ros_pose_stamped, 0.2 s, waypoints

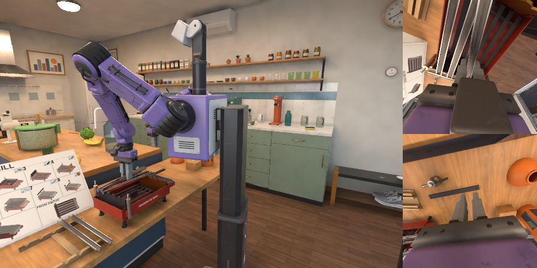R 500 -341 183, 0 0 -100, -24 -97 0, 16. L 350 149 172, 1 4 -100, -100 2 -1, 17. Base. Camera -255 868 540, 32 -93 -20, -95 -32 -1
right_pose: {position: {x: 0.5000, y: -0.3410, z: 0.1833}, orientation: {x: -0.993, y: 0.122, z: 0.001, w: 0.000}}
right_gripper: {position: 0.0161}
left_pose: {position: {x: 0.3500, y: 0.1489, z: 0.1717}, orientation: {x: -0.700, y: 0.714, z: 0.012, w: 0.016}}
left_gripper: {position: 0.0174}
base: {forward: 0.0000, left: 0.0000, turn_left: 0.000}

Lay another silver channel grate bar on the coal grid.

right_pose: {position: {x: 0.5000, y: -0.3409, z: 0.1833}, orientation: {x: -0.993, y: 0.120, z: -0.001, w: -0.001}}
left_pose: {position: {x: 0.3368, y: 0.1038, z: 0.1519}, orientation: {x: -0.618, y: 0.786, z: 0.010, w: 0.013}}
left_gripper: {position: 0.0004}
base: {forward: 0.0001, left: 0.0000, turn_left: 0.000}
